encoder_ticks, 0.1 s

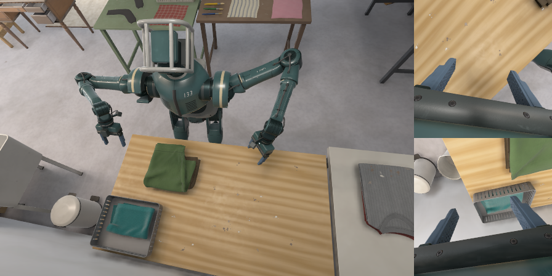R joints 84 94 -65 143 -94 85 50, 340 -327 1097, 43 -1 -90, 1 100 0, 90. L joints 40 120 -49 128 118 -55 -51, 304 398 1051, 25 -26 -93, -85 -52 -8, 90. Torso joints 439. Base. Camera 694 328 2035, -41 -17 -90, -15 98 -11
3004,3113,1305,3669,974,3015,2618,90,2498,3413,1493,3506,3394,1422,1469,90,439,0,0,2048

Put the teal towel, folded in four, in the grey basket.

3007,3122,1309,3670,989,3016,2611,90,2498,3413,1492,3506,3394,1422,1469,90,439,0,0,2048
